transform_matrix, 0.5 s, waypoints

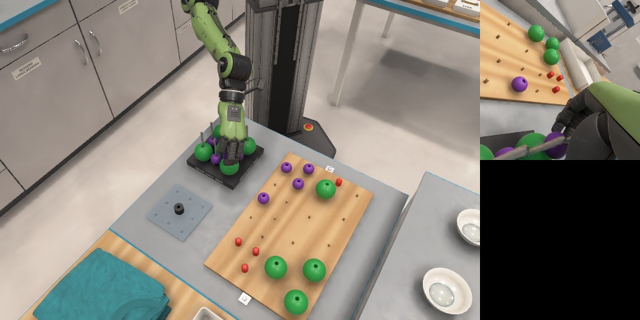R 458 -401 80, 8 -32 -94, 98 -14 14, 33, tips 15 23 124, 24 71 125, 6 70 125, -10 40 65. Base. Camera 1054 -571 843, -59 20 -79, 33 94 0
matrix: 0.180 0.980 0.084 0.458 0.937 -0.144 -0.318 -0.401 -0.300 0.136 -0.944 0.080; gripper: 0.033; thumb: 0.015 0.023 0.124; index: 0.024 0.071 0.125; middle: 0.006 0.070 0.125; ring: -0.010 0.040 0.065
base: 0.000 0.000 0.000

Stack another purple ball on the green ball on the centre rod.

matrix: 0.179 0.980 0.084 0.478 0.937 -0.144 -0.318 -0.392 -0.299 0.136 -0.944 0.132; gripper: 0.038; thumb: 0.015 0.020 0.124; index: 0.023 0.073 0.125; middle: 0.006 0.073 0.125; ring: -0.010 0.041 0.065
base: 0.000 0.000 0.001
